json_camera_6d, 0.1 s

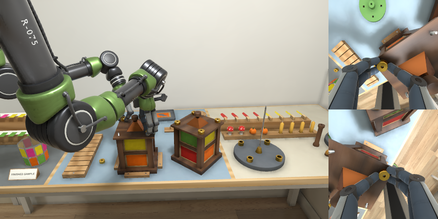R -60 76 870, 6 93 37, 52 29 -81, 15, tips 0 -17 144, 12 16 146, -12 16 146. L -173 34 975, 0 89 45, 75 30 -59, 15, tips 0 16 144, 12 -16 146, -12 -15 146. Base. Camera 624, -4 -91 -42
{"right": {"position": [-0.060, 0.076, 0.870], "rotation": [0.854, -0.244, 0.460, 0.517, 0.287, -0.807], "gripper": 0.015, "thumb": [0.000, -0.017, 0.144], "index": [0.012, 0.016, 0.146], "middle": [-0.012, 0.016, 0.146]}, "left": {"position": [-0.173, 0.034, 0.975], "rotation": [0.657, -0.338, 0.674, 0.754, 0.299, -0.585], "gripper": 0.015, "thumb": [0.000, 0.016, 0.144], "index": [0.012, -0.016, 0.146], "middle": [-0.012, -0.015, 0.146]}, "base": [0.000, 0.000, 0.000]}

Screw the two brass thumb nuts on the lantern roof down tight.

{"right": {"position": [-0.058, 0.076, 0.871], "rotation": [0.993, 0.008, -0.115, -0.109, 0.372, -0.922], "gripper": 0.000, "thumb": [0.000, -0.001, 0.137], "index": [0.012, 0.004, 0.142], "middle": [-0.012, 0.003, 0.141]}, "left": {"position": [-0.174, 0.034, 0.974], "rotation": [0.981, -0.112, 0.157, 0.191, 0.454, -0.870], "gripper": 0.000, "thumb": [0.000, 0.002, 0.138], "index": [0.012, -0.003, 0.141], "middle": [-0.012, -0.003, 0.142]}, "base": [0.000, 0.000, 0.000]}
